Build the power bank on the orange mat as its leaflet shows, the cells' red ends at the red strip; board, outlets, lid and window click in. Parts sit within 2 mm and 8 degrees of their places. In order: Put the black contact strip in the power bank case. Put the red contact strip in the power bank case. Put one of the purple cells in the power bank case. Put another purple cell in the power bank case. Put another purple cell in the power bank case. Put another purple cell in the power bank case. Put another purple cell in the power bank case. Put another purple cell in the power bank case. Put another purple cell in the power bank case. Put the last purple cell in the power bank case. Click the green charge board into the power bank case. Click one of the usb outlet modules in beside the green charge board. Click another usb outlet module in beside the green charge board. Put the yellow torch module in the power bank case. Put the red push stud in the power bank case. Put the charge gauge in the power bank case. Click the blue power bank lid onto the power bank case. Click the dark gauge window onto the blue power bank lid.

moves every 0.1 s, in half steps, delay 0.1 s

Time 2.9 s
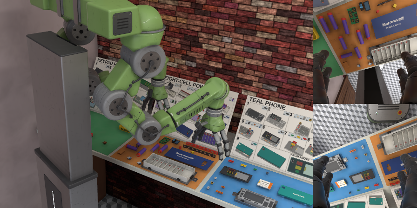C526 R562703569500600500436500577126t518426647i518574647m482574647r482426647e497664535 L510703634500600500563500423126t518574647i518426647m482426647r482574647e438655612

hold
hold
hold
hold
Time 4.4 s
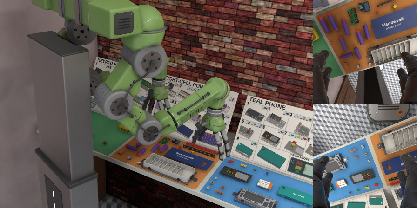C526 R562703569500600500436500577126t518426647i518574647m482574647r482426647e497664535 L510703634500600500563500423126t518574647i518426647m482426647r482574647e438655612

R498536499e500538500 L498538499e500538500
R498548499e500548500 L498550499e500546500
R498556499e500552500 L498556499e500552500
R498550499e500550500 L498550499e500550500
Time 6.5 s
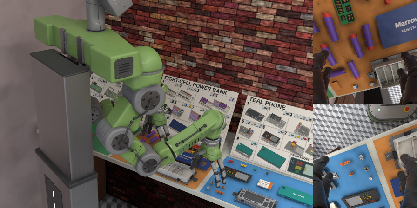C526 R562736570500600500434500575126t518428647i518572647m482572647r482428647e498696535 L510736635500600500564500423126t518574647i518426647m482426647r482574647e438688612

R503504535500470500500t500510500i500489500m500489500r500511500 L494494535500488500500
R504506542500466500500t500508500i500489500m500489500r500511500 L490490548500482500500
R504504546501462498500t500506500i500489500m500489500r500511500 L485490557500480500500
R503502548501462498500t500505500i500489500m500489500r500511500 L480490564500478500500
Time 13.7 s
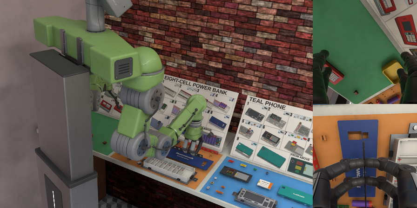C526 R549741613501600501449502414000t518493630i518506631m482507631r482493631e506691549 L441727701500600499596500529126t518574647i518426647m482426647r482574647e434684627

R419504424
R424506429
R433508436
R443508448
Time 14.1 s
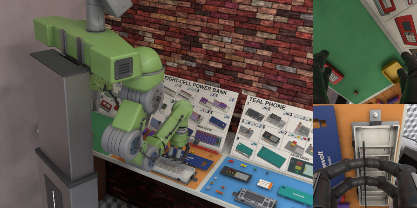C526 R533741598501600501449501414000t518493630i518506631m482507631r482493631e494692532 L441727701500600499596500528126t518574647i518426647m482426647r482574647e434684627

R459508462
R472506475
R486504484
R493502492
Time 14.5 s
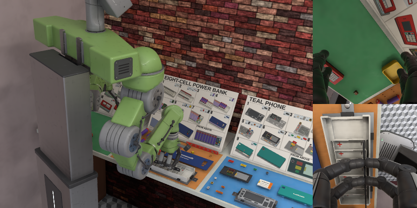C526 R524743590500600500449500414000t518493630i518506631m482507631r482493631e489692522 L441727701500600500596500528126t518574647i518426647m482426647r482574647e434684627

hold
hold
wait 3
R500502500
hold
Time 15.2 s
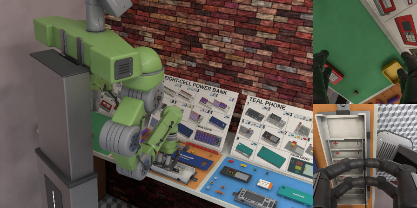C526 R523743589500600500449500414000t518493630i518506631m482507631r482493631e489692522 L441727701500600500596500528126t518574647i518426647m482426647r482574647e434684627

hold
hold
R501510498
R501520498
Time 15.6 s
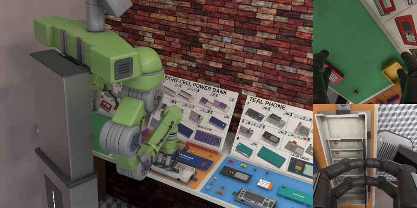C526 R523744590500600500449500414000t518493630i518506631m482507631r482493631e489693522 L441727701500600500596500528126t518574647i518426647m482426647r482574647e434684627

R499524497500502500500
R499520497
R499512497
hold
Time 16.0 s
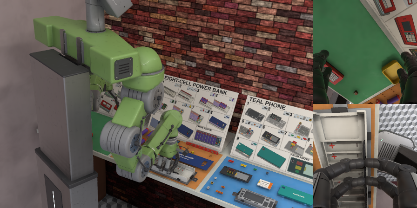C526 R523748589500600499448499415000t518493630i518506631m482507631r482493631e488694521 L441727701500600500596500528126t518574647i518426647m482426647r482574647e434684627

Rt500503498r500509494
hold
Rt500503499i500494496m500494496r500507496
Rt500501500i500498499m500498499r500502499
Rt500499500i500501500m500501500r500499500
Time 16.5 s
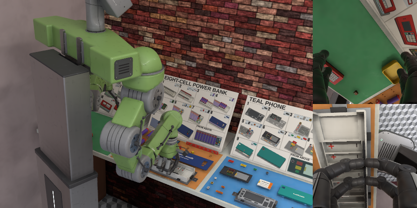C526 R523748589500600500448500414000t518493630i518506631m482507631r482493631e488694521 L441727701500600500596500528126t518574647i518426647m482426647r482574647e434684627

Rt500498500i500502500
Rt500497500i500503500m500503500r500497500
Rt500494500i500508500m500508500r500493500
Rm500507500r500494500
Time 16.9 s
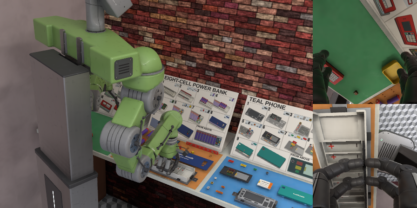C526 R523748589500600500448500414005t518489630i518510631m482510631r482490631e488694521 L441727701500600500596500528126t518574647i518426647m482426647r482574647e434684627

Ri500505500
hold
hold
R502498501i500499500m500499500r500501500
R509490509503500499500t500501500
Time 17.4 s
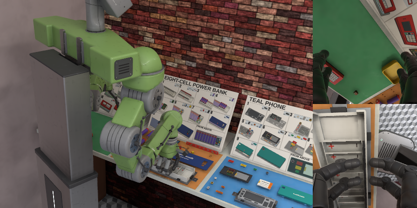C526 R523748589500600500448500414013t518486630i518515631m482514631r482486631e488694521 L441727701500600500596500528126t518574647i518426647m482426647r482574647e434684627

R522480520
R544478542504500497500
R564482560504500497500
R577486574506500496500
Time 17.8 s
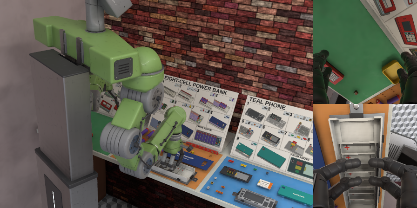C526 R530745596501600502448502414011t518487630i518514631m482514631r482487631e491694527 L441727701500600500596500528126t518574647i518426647m482426647r482574647e434684627

R582490578507500495500
R584494579507500495500
R584496579509500495500
R584498579509500495500
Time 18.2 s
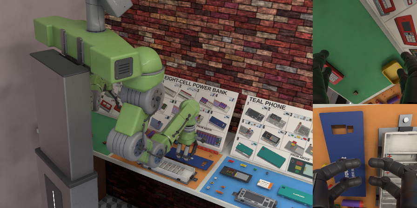C526 R549744614503600506449507415011t518487630i518514631m482513631r482487631e504694548 L441727701500600500596500528126t518574647i518426647m482426647r482574647e434684627

R582500578510500494500
R580502577508500493500
R575504570507500495500
R564506560507500495500
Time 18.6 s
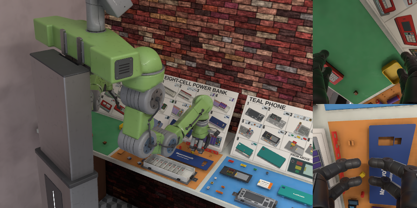C526 R566744631506599510449512415011t518487630i518514631m482513631r482487631e516692563 L441727701500600500596500528126t518574647i518426647m482426647r482574647e434684627

R550506547506500496500
R533504532506500496500
R520502519
R508502506
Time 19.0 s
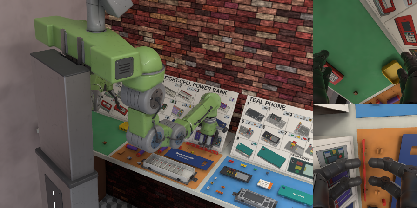C526 R574745639508599513449515415011t518487630i518514631m482513631r482487631e522689569 L441727701500600500596500528126t518574647i518426647m482426647r482574647e434684627

hold
hold
hold
R498516499
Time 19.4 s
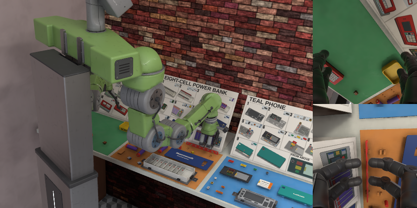C526 R574745639508599513449516415011t518487630i518514631m482513631r482487631e522689569 L441727701500600500596500528126t518574647i518426647m482426647r482574647e434684627

R498530499
R498532499
R498524499
R498512499
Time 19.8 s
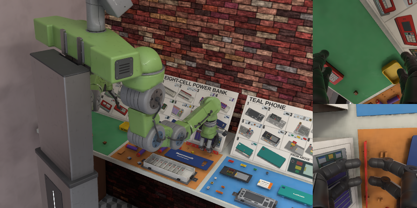C526 R574751639508599513449515415011t518487630i518514631m482513631r482487631e522691569 L441727701500600499596500528126t518574647i518426647m482426647r482574647e434684627

hold
Rr500499500
Rt500502500i500497500m500497500r500502500
Rt500504500i500495500m500495500r500505500
Rt500504500i500495500m500495500
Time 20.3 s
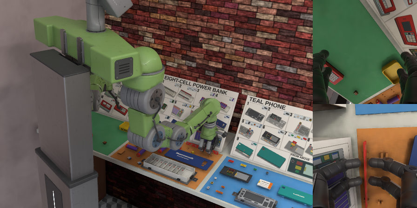C526 R574752639508599513449516415009t518488630i518512631m482512631r482488630e522691569 L441727701500600500596500528126t518574647i518426647m482426647r482574647e434684627

Rt500504500i500495500m500495500r500505500
Rt500504500i500495500m500495500r500505500
Ri500496500m500496500
Rt500504500i500497500
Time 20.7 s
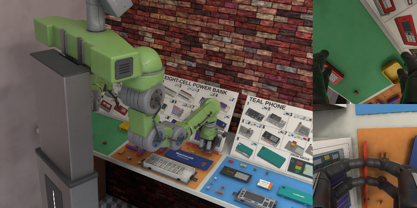C526 R574752639508599513449516415000t518492630i518507631m482507631r482493631e522691569 L441727701500600500596500528126t518574647i518426647m482426647r482574647e434684627

Rt500500498i500497497m500496497r500504497
Rt500502497i500494495m500493495r500507495
Rt500504496i500491494m500491494r500509494
Ri500492495
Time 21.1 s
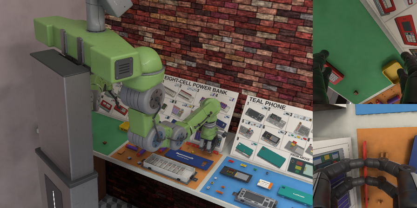C526 R574752639508599513449516415000t518493630i518507631m482507631r482493631e522691569 L441727701500600500596500528126t518574647i518426647m482426647r482574647e434684627

R499496497
R495484493
R485468486
R464458469497500501500
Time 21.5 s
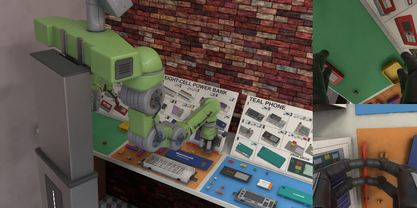C526 R573750639509599513449516415000t518493630i518507631m482507631r482493631e521691568 L441727701500600499596500528126t518574647i518426647m482426647r482574647e434684627

R442456451494500504500
R424464436493500505500
R416478430490500506500
R414492426489500508500
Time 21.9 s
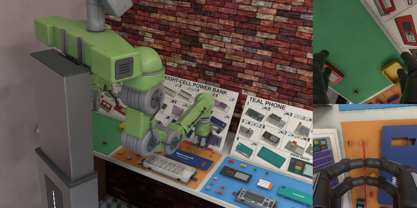C526 R561742628507599511449512415000t518493630i518507631m482507631r482493631e512693558 L441727701500600499596500528126t518574647i518426647m482426647r482574647e434684627

R413498428489500508500
R416504430490500506500
R421506434490500506500
R432508444493500505500
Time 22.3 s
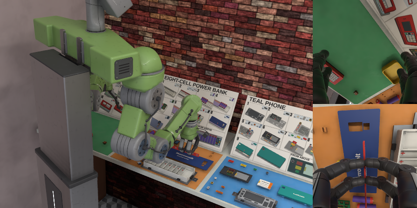C526 R546741616503600505449506414000t518493630i518507631m482507631r482493631e504694548 L441727701500600499596500528126t518574647i518426647m482426647r482574647e434684627

R446508456495500506500e474496458
R462508468496500505500e483494471
R477506480496500503500
R488504488
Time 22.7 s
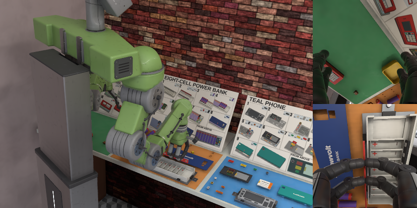C526 R534743606501600501449501414000t518493630i518507631m482507631r482493631e497694538 L441727701500600499596500528126t518574647i518426647m482426647r482574647e434684627

hold
hold
hold
R501506498499500502500
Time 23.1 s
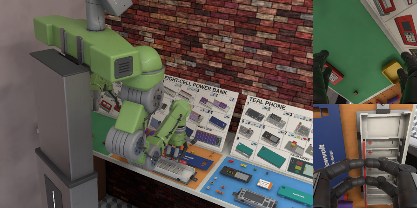C526 R533743605500600501448501414000t518493630i518507631m482507631r482493631e497694538 L441727701500600499596500528126t518574647i518426647m482426647r482574647e434684627

R498514499
R498520499
R498520499
R501516498500500500500
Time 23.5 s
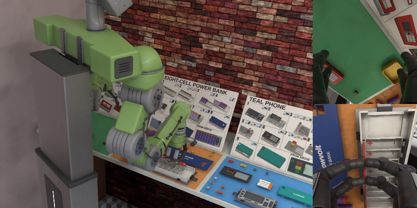C526 R533747605499600500448500414000t518493630i518507631m482507631r482493631e497695538 L441727701500600500596500528126t518574647i518426647m482426647r482574647e434684627

R499512497
hold
hold
Rt500503498i500494497m500493495r500507496
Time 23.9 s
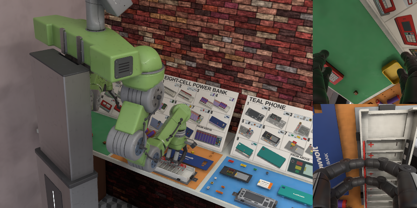C526 R533748605499600500448499414000t518493630i518507631m482507631r482493631e497696538 L441727701500600500596500528126t518574647i518426647m482426647r482574647e434684627

Rt500501500i500498499m500498499r500503499
Rt500499500i500501500m500501500r500499500
Rt500498500
Rt500497500i500503500m500502500r500497500
Rt500497500i500503500m500503500r500497500
Rt500494500i500507500m500507500r500492500
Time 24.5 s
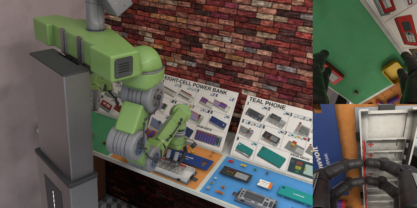C526 R533749605499600500448499414003t518490630i518509631m482509631r482491630e497696538 L441727701500600500596500528126t518574647i518426647m482426647r482574647e434684627

Rt500494501r500492501
Rr500493501
Rt500499500r500498500
Rt500499500i500502500m500502500r500499500
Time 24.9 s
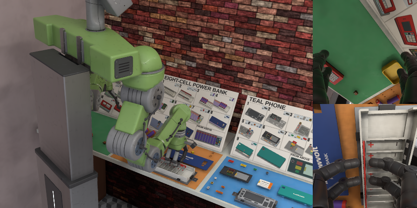C526 R533749605499600500448499414014t518484631i518514631m482515631r482484631e497696538 L441727701500600499596500528126t518574647i518426647m482426647r482574647e434684627

R496492503500504500500t500497500i500504500m500504500r500498500
R492486507500508500500m500504499
R482484518500518500500
R473488527500528500500
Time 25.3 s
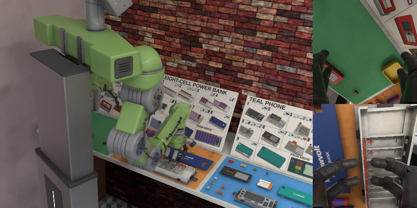C526 R532747606499600500445499417020t518482631i518518631m482518631r482482631e497696539 L441727701500600500596500528126t518574647i518426647m482426647r482574647e434684627

R468492533500534500500
R464494538500536500500
R463494540502536501500
R464494538502536501500
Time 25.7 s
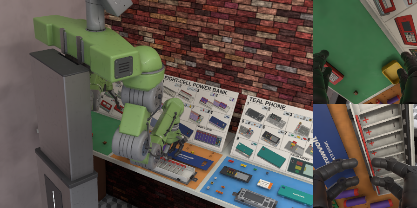C526 R524745615499600500424499435021t518482631i518518631m482519630r482482631e499696544 L441727701500600500596500528126t518574647i518426647m482426647r482574647e434684627

R467496535500536500500
R468496533500538500500
R468498533502538501500
R468498533502536501500
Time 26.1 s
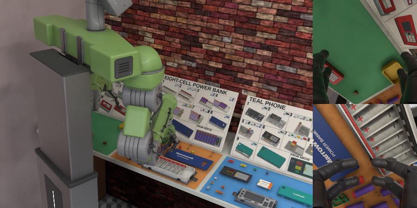C526 R517745623500600500409499458021t518482631i518518631m482519630r482482631e499698550 L441727701500600500596500528126t518574647i518426647m482426647r482574647e434684627

R467498535500536500500
R467498535500536500500
R467500535502538501500
R467498535502538501500
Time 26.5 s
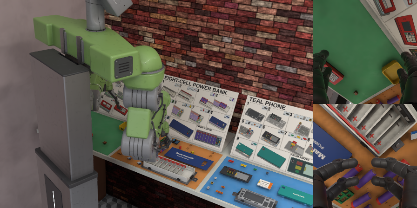C526 R511745631500600500401500483021t518482631i518518631m482519630r482482631e498698556 L441727701500600500596500528126t518574647i518426647m482426647r482574647e434684627

R468498533502536501500
R468498533500536500500
R471500532500536500500
R471500532502538501500
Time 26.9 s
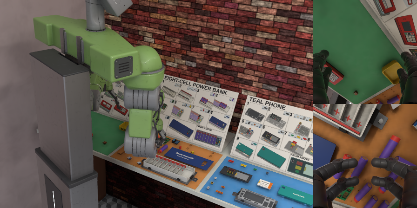C526 R504745638500600499400500509021t518482631i518518631m482519630r482482631e497698563 L441727701500600500596500528126t518574647i518426647m482426647r482574647e434684627

R467502535502538501500
R463504540502536501500
R464504538500534500500
R468506533500532500500
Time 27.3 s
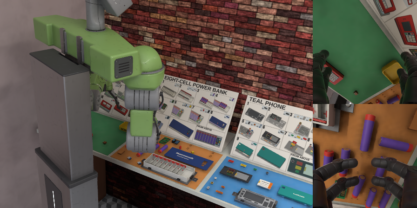C526 R497746646500600499406500535021t518482631i518518631m482519630r482482631e495698571 L441727701500600500596500528126t518574647i518426647m482426647r482574647e434684627

R475504528502528501500
R481504520502522501500
R488502512502514501500
R490500506503508499500
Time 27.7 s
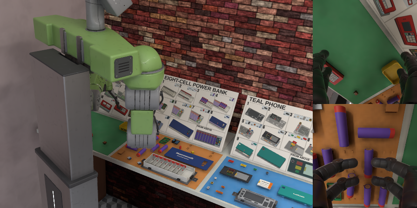C526 R493747651500600499413500549021t518482631i518518631m482519630r482482631e494697575 L441727701500600500596500528126t518574647i518426647m482426647r482574647e434684627

hold
R498498499500502500500
hold
hold
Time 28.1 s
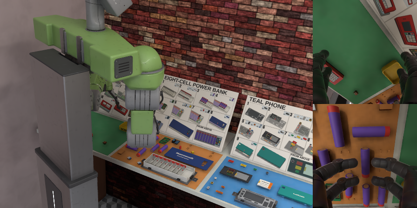C526 R492747652500600500414500551021t518482631i518518631m482519630r482482631e494697576 L441727701500600500596500528126t518574647i518426647m482426647r482574647e434684627

R499514497503500504500
R497528496504500506500
R498532495504500506500
R499524497
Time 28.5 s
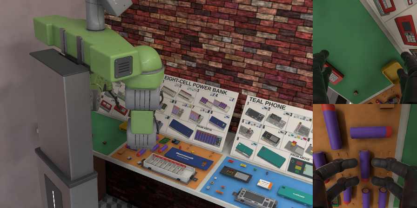C526 R492751652497600501414497551021t518482631i518518631m482519630r482482631e494698575 L441727701500600499596500528126t518574647i518426647m482426647r482574647e434684627

hold
hold
R499500497
Rt500507500i500495500m500495500r500506499
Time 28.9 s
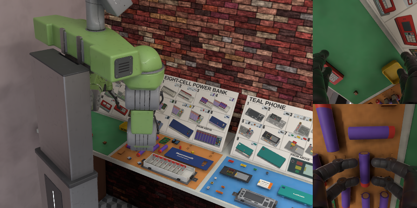C526 R492754652496600501414496551021t518482631i518518631m482519630r482482631e494699574 L441727701500600499596500528126t518574647i518426647m482426647r482574647e434684627

hold
Ri500495500
Rt500499500i500499500m500499500r500501500
Rt500501498i500496497m500497498r500503498
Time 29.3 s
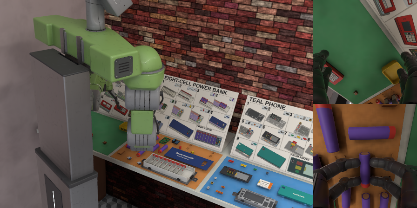C526 R492754652496600502414496551014t518486631i518515632m482516631r482486631e494699574 L441727701500600500596500528126t518574647i518426647m482426647r482574647e434684627

Rt500503497i500493496m500494497r500506497
Rt500505497i500491495m500492496r500508496
hold
Rr500508496
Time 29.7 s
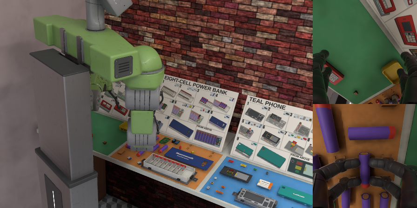C526 R491754652496600501414496551012t518486630i518514630m482514630r482486630e494699574 L441727701500600499596500528126t518574647i518426647m482426647r482574647e434684627

hold
hold
R503484490i500493497
R507468477503500504500
R515456452505500507500
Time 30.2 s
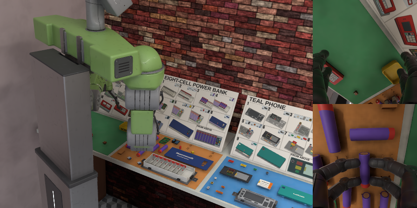C526 R492751650495600502414495551012t518486630i518514630m482514630r482486630e495699572 L441727701500600499596500528126t518574647i518426647m482426647r482574647e434684627

R524456425506500510500
R532468404508500515500
R534484394511500519500
R534498394510500521500
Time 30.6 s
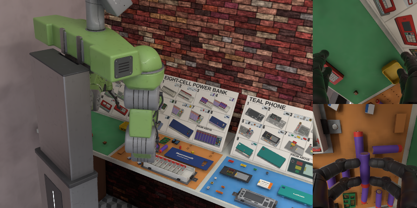C526 R498744633485598509416483551012t518486630i518514630m482514630r482486630e497704553 L441727701500600499596500528126t518574647i518426647m482426647r482574647e434684627

R531504401509500518500
R525508417506500514500
R519510434505500509500
R514510453502500505500
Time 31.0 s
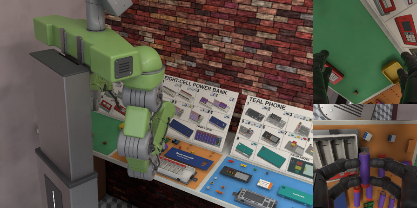C526 R503745616475596515418471549012t518486630i518514630m482514630r482486630e495707536 L441727701500600499596500528126t518574647i518426647m482426647r482574647e434684627

R508506470500500504500
R504502487
R501500494
hold
